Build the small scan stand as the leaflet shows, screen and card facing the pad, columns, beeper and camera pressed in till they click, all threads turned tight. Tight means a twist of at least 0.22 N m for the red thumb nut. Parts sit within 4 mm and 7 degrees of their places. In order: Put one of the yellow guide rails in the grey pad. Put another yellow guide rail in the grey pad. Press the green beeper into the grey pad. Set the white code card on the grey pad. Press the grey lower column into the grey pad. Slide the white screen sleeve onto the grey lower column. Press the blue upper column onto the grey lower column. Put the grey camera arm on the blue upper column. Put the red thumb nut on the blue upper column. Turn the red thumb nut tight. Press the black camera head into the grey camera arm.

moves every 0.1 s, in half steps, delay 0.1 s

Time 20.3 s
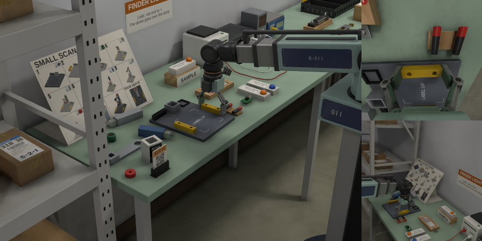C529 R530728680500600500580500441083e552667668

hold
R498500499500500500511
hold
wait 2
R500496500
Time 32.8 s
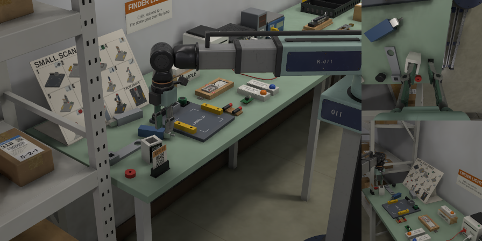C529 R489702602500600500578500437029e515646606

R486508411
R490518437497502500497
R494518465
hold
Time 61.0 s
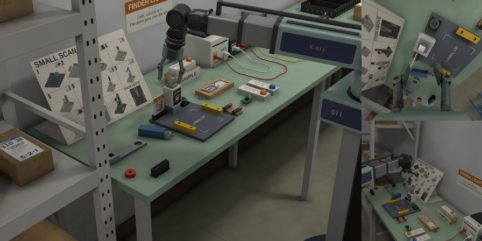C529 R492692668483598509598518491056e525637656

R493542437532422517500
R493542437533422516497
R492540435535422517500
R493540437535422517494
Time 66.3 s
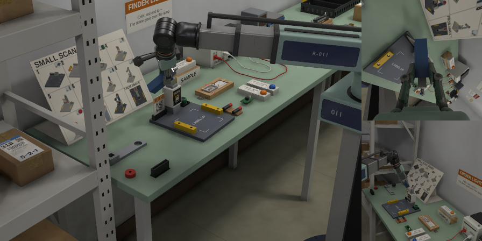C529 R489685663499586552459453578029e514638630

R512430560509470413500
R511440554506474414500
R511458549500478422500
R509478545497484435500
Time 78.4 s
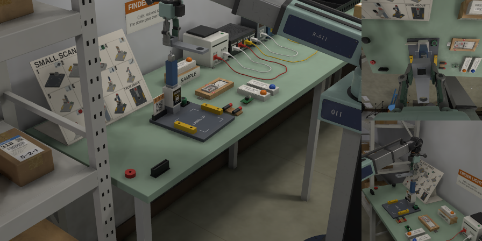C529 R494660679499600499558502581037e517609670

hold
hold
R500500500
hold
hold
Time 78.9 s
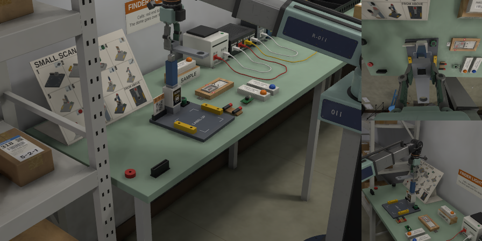C529 R495664680499600499559501581037e517613670

R498508499
R497516500
R497528500
R497532500
R500530500
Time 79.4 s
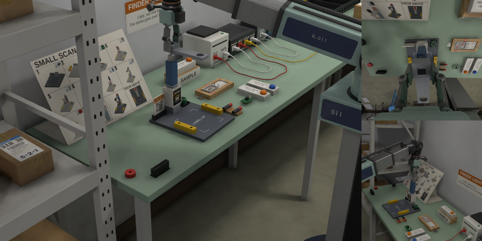C529 R494666680499600499559501581037e517615670

R500526500
R500524500
R500524500
R500526500
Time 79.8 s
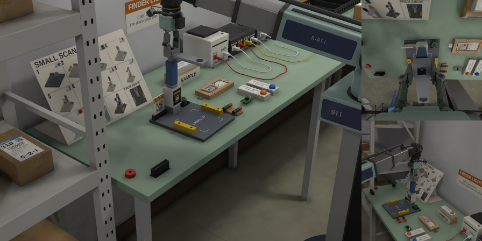C529 R494671680499600499559501581037e517619670

R500528500
R500520500
hold
hold
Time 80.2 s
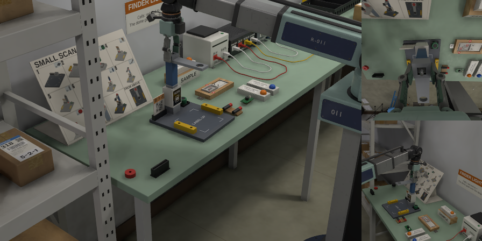C529 R494676680499600499559501581037e517623670

R500502500500500500511
hold
hold
hold
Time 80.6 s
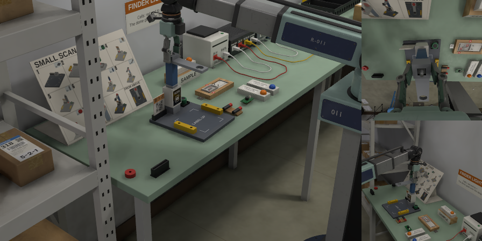C529 R494676680499600500559501581043e517623670

R500496500
R500478500
R498454499
R496424492
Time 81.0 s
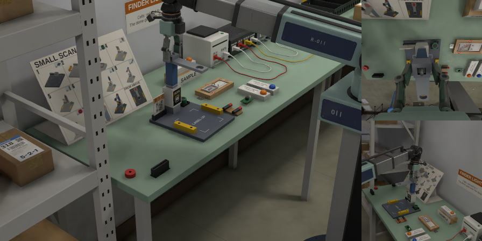C529 R494674680499600499559501581048e517622670

R495408481500498500500
R487418457500490500500
R480444437500480500500
R476482423500456500500
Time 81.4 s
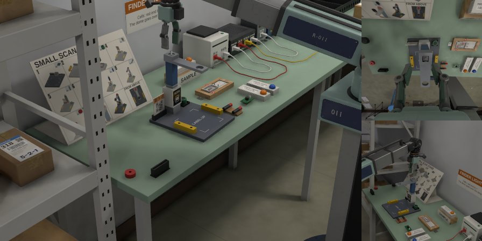C529 R493661676499600500557501582048e516611668

R475514418500436500500
R471542410500426500500
R467560399500426500500
R466572390500428500500
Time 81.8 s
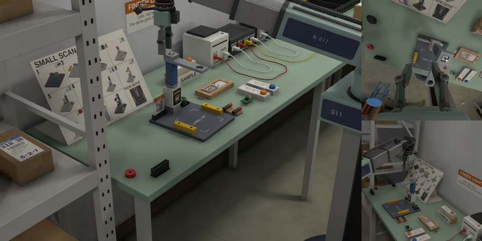C529 R489662664499600500531501595048e513611657

R465576388500430500500
R465578388500430500500
R464578386500432500500
R464578386500432500500
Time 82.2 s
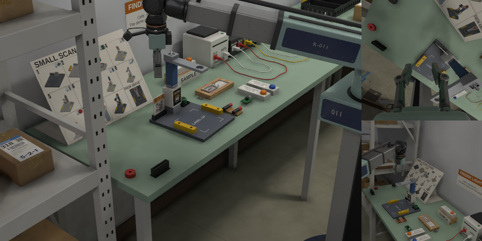C529 R483676643500600500485500599048e508621641

R464578386500432500500
R464578386499430502500
R464578386499430502500
R464576386499430502500
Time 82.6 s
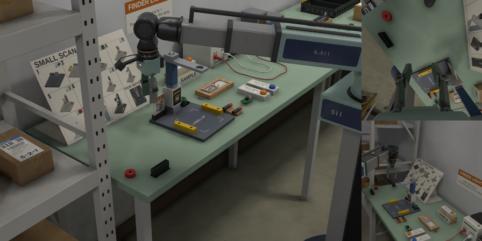C529 R477689624500600500448500586048e503632625

R464576386500432500500
R464576386500432500500
R464578386500432500500
R466576390500432500500
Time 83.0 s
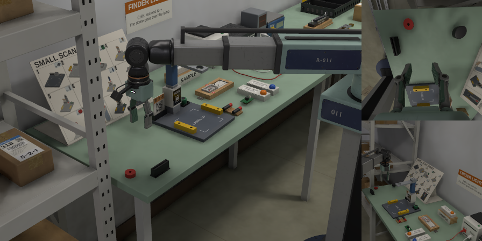C529 R471701606500600500419500559048e497643608

R468572394500432500500
R471564410500438500500
R476556426499448502500
R485552448499466502500
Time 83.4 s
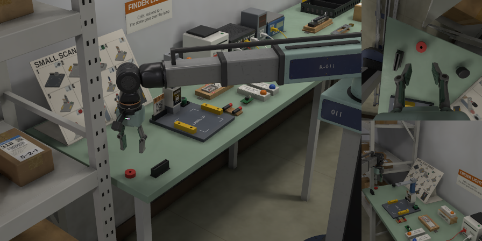C529 R466713589500600501403500525048e491654593

R488548463
R493536480
hold
R500506497
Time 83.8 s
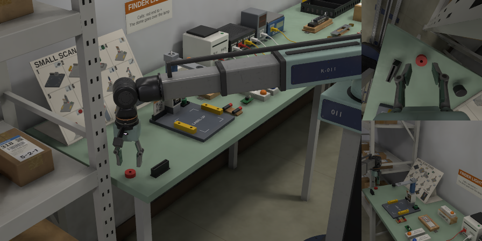C529 R464721583500600500401500514048e489661587

hold
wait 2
R500508500
R501518498500500497500
R503532500
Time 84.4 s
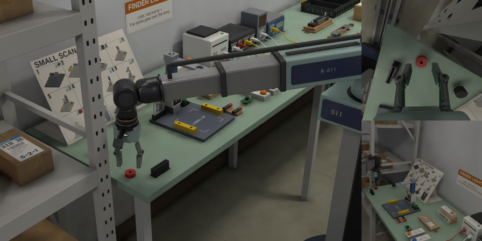C529 R464722582499600500401499514048e489662586

R503540500
R502538501
R500530500
hold
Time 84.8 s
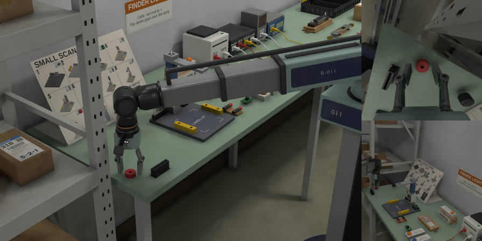C529 R464728582501600500401501514048e489667586

R500510500
hold
R500502500500500500460
R500500500500500500460
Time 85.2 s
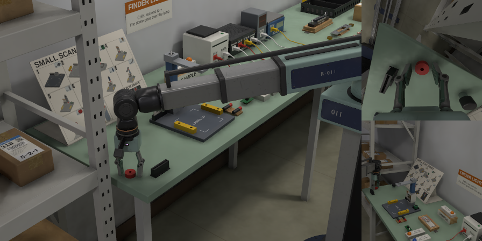C529 R464729582501600500401501514048e489669586

R500500500500500500460
R500500500500500500460
R500500500500500500490
R500500500500500500490
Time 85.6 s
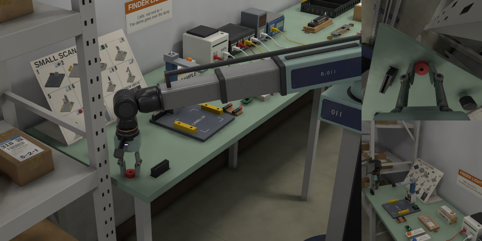C529 R464729582501600500401501514032e488669586

R500500500500500500490
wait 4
R500480500
R500460503
R503440510
R507430523500498500500
R513428545500488500500
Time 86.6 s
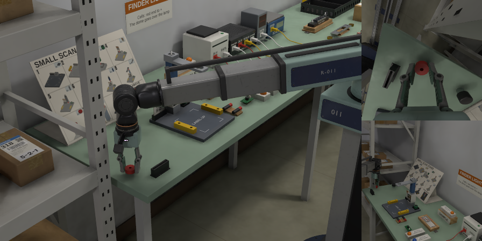C529 R464726583501600500401501514031e489665587

R520430566500476500500
R526430588500468500500
R530430599500466500500
R533428608500466500500
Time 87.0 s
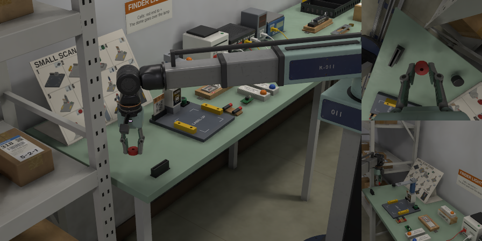C529 R467713592500600500400500503031e492654595

R534428610501466498500
R534428610501466498500
R533428608503466500500
R533428608500464500500
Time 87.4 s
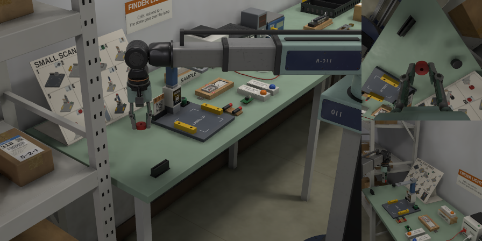C529 R472700610501600500401501484031e497644611

R533428608500464500500
R534428610500466500500
R534428610501466498500
R534428610501466498500
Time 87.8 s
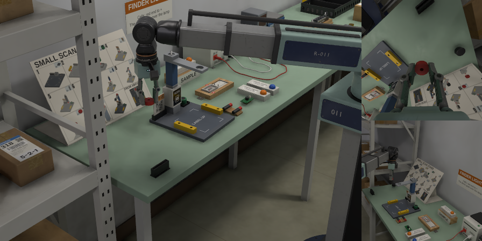C529 R478688628501600499407500464031e502634626

R531428610501466498500
R531428610500466500500
R533426608500466500500
R534428610500464500500
